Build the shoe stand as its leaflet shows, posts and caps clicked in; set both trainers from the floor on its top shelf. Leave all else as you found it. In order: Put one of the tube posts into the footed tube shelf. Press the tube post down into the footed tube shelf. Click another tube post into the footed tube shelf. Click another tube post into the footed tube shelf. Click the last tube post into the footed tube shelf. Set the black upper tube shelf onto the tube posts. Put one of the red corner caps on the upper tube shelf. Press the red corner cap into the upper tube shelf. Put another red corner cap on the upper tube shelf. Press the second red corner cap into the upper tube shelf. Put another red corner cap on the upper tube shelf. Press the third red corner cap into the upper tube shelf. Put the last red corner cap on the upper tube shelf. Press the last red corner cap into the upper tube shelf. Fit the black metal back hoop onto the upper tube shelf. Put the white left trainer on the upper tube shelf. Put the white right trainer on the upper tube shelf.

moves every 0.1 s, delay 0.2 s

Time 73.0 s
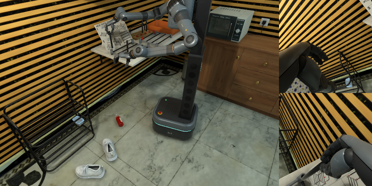C537 R427653697493600501401493511006t517538623i525561626m506560624r485575621e541618721 L462670575463591515585540466059t517491624i527415625m506415625r484415621e580611529

hold
hold
R500502501500500502500
R500504501499500504500
R500505500499500504500
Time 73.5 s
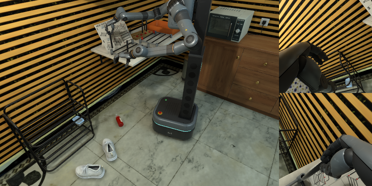C537 R427653697493600501401493511006t517538623i525561626m506560624r485575621e541618721 L462670575463591515585540466059t517491624i527415625m506415625r484415621e580611529

R499504500499500504500
hold
hold
hold
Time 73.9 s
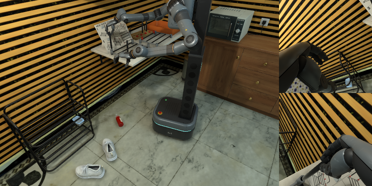C537 R427655697487599499401487511006t517538623i525561626m506560624r485575621e543620721 L462670575463591515585540466059t517491624i527415625m506415625r484415621e580611529

hold
R500504501
R501508500500500501500
R501509500
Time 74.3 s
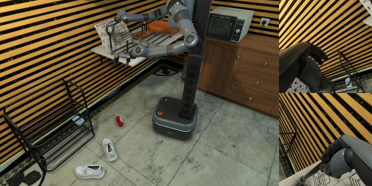C537 R427655697487599499401487511006t517538623i525561626m506560624r485575621e543621721 L462670575463591515585540466059t517491624i527415625m506415625r484415621e580611529

R500508500
R500511500
R500512499
R500508500
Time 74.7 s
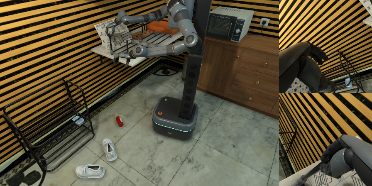C537 R427659697486599499402486511006t517538623i525561626m506560624r485575621e544622721 L462670575463591515585540466059t517491624i527415625m506415625r484415621e580611529

hold
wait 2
R500501500t500500501i500495498m500499500
R500504500t500501500i500499500m500499500
R498507499501500502500t500499500i500501500m500501500r500501500
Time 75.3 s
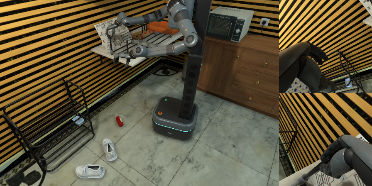C537 R427662697486599499402486511006t517538623i525561626m506560624r485575621e544623720 L462670575463591515585540466059t517491624i527415625m506415625r484415621e580611529

R496510499501500505500i500502500m500502500r500502500
R495515499501500507500t500499499i500503500m500503500r500503500
R494516499502501508500t500498500i500503500m500503500r500504500
R495517499502501507500t500490500i501509499m500509500r499508500
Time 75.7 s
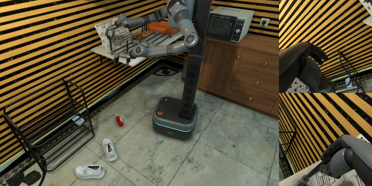C537 R426665697482598500402483510010t517535623i525563626m506562624r485576621e545624719 L462670575463591515585540466059t517491624i527415625m506415625r484415621e580611529

R497518498501500506500t501483500i501512499m500513500r499512500e503505495
R499519499501500505500t501476499i501515499m500517500r499515500
R500518501501500504500t500480500i501514500m500516500r499516500
R501515501t500489500m500510500r499509499
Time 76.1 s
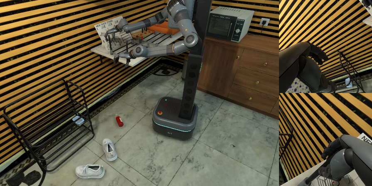C537 R423672696472596502404472510028t517526623i526571625m506571624r484584622e547627716 L462670575463591515585540466059t517491624i527415625m506415625r484415621e580611529

R502512501t500497500m500504500r500502499
R503517502r500498500
R502521503r500496500
R502525504r500496500
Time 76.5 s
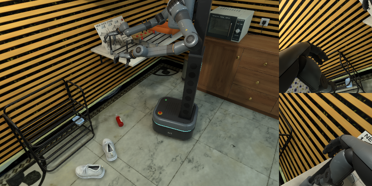C537 R423676696468595503406468509060t517508623i527584625m506585624r483598621e548628714 L463669575462591515585541466059t517491624i527415625m506415625r484415621e580611529

R503530505r500495500
Rr500496500
R496503501500500499500r500496500
Rr500496500
